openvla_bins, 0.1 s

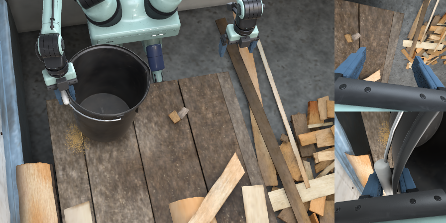R -327 -45 1640, 5 66 75, 94 -29 19, 32. L 234 -211 1725, -7 46 89, 97 -16 16, 94. Camera 2489, 7 -46 -89

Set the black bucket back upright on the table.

124 132 135 130 132 128 59 128 128 128 128 128 128 255
